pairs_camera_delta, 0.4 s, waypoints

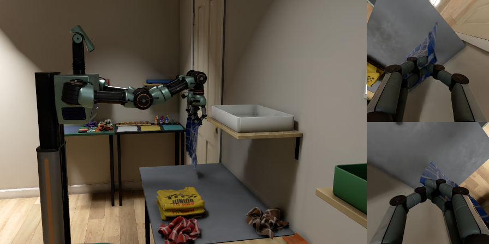R 83 -1 1744, 2 97 23, -78 -13 61, 0, tips 0 2 141, 12 3 143, -12 -5 144. L 61 -37 1929, 3 99 13, 63 -12 77, 0, tips 0 6 145, 12 -8 145, -12 -5 147. Base. Camera 1413, 1 -98 -18

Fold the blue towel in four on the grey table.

R: position x=+1 y=+0 z=-1 rotation rx=-0.2 ry=+0.2 rz=+0.0 thumb thumb_x=+0 thumb_y=+15 thumb_z=-10 index index_x=+0 index_y=-9 index_z=-5 middle middle_x=+0 middle_y=-15 middle_z=-9 | L: position x=+1 y=+0 z=+1 rotation rx=-0.2 ry=+0.0 rz=-0.3 grip=+1 thumb thumb_x=+0 thumb_y=-23 thumb_z=-13 index index_x=+0 index_y=+14 index_z=-7 middle middle_x=+0 middle_y=+23 middle_z=-12 | base forward=+0 left=+0 turn_left=+0.0
